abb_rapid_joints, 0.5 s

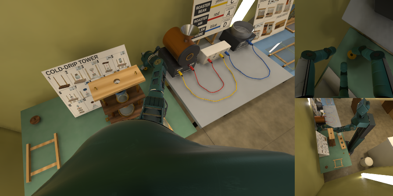R joints 24 37 52 63 -40 111, 714 -160 777, 53 12 -84, -82 -19 -54, 44, tips 0 -30 152, 26 15 152, -26 15 152. Torso joints 584. Base. Camera 92 -16 1460, 46 -12 -88, -25 -97 0
MoveAbsJ [24.0,37.5,52.2,63.2,-40.1,110.9], vmax, fine, tool0;
g_MoveTo 43.6;
Set_thumb [0.0,-30.4,152.2];
Set_index [26.1,15.1,152.2];
Set_middle [-25.7,14.8,152.1];
Set_torso [584.1];
Set_base [0.0,0.0,0.0];

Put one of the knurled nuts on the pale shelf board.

MoveAbsJ [23.9,39.6,41.6,73.2,-36.9,98.2], vmax, fine, tool0;
g_MoveTo 43.7;
Set_thumb [0.0,-30.7,153.0];
Set_index [26.6,15.2,152.0];
Set_middle [-25.7,15.3,152.2];
